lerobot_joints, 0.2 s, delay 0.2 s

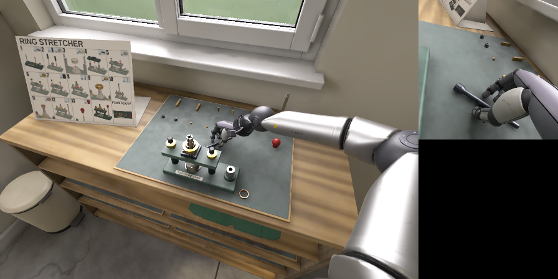R joints 108 56 54 96 115 26 -164, 550 -131 823, -12 42 -90, 96 28 0, 11, tips 13 23 105, 13 56 106, 6 36 63, -9 34 56. Torso joints 667. Base. Head -12 49. Camera 127 -18 1338, 65 -14 -75, -21 -98 0
{"j1.pos": 108.2, "j2.pos": 55.9, "j3.pos": 54.3, "j4.pos": 96.4, "j5.pos": 114.9, "j6.pos": 26.2, "j7.pos": -163.9, "grip.pos": 13, "thumb_x.pos": 13.1, "thumb_y.pos": 22.7, "thumb_z.pos": 104.7, "index_x.pos": 13.0, "index_y.pos": 55.8, "index_z.pos": 105.5, "middle_x.pos": 5.6, "middle_y.pos": 36.0, "middle_z.pos": 62.7, "ring_x.pos": -8.5, "ring_y.pos": 33.9, "ring_z.pos": 55.5, "t1.pos": 667.1, "forward.pos": 0.0, "left.pos": 0.0, "turn_left.pos": 0.0, "pan.pos": -12.1, "tilt.pos": 48.5}

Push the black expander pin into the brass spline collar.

{"j1.pos": 108.0, "j2.pos": 55.8, "j3.pos": 54.3, "j4.pos": 96.2, "j5.pos": 114.9, "j6.pos": 26.1, "j7.pos": -163.9, "grip.pos": 0, "thumb_x.pos": 12.9, "thumb_y.pos": 31.8, "thumb_z.pos": 104.3, "index_x.pos": 14.0, "index_y.pos": 46.7, "index_z.pos": 105.7, "middle_x.pos": 5.6, "middle_y.pos": 36.1, "middle_z.pos": 62.9, "ring_x.pos": -8.4, "ring_y.pos": 33.9, "ring_z.pos": 55.3, "t1.pos": 666.9, "forward.pos": -0.1, "left.pos": -0.1, "turn_left.pos": 0.0, "pan.pos": -12.1, "tilt.pos": 48.5}
